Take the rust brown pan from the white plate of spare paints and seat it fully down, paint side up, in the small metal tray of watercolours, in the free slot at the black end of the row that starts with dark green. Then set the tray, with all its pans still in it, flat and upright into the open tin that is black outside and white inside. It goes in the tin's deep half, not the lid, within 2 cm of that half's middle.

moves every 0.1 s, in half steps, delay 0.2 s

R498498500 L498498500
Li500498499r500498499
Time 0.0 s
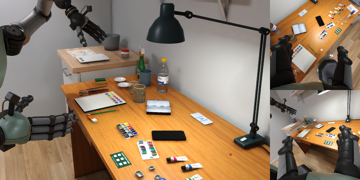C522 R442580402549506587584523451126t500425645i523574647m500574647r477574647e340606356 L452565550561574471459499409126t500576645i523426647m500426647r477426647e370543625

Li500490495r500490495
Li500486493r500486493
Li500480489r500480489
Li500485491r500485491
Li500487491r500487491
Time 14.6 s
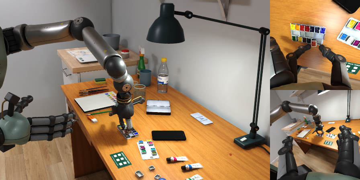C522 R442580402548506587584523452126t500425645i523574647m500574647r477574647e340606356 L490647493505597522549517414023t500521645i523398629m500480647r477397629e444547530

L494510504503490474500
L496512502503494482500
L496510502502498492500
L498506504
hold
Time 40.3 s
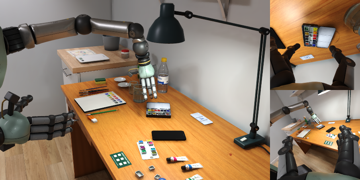C522 R442580402548506587584523451126t500425645i523574647m500574647r477574647e340606357 L521629552525597498506501600084t500552645i523398629m500450647r477397629e435550581

hold
L496498500
hold
hold
hold
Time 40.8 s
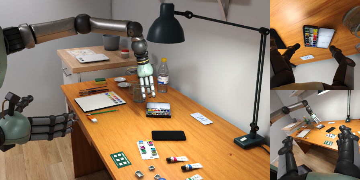C522 R442580402548506587584523451126t500425645i523574647m500574647r477574647e340606356 L519628552524597498506501600084t500552645i523398629m500450647r477397629e435550582

hold
hold
hold
hold
hold
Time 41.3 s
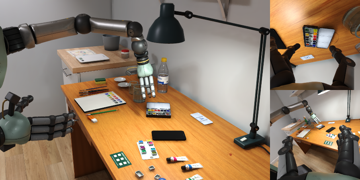C522 R442580402548506587584523451126t500425645i523574647m500574647r477574647e340606356 L519628552524597498506501600084t500552645i523398629m500450647r477397629e435550582

hold
hold
hold
hold
hold
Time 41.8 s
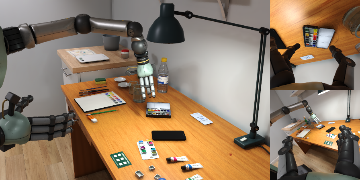C522 R442580402548506587584523451126t500425645i523574647m500574647r477574647e340606356 L519628552524597498506501600084t500552645i523398629m500450647r477397629e435550582

done
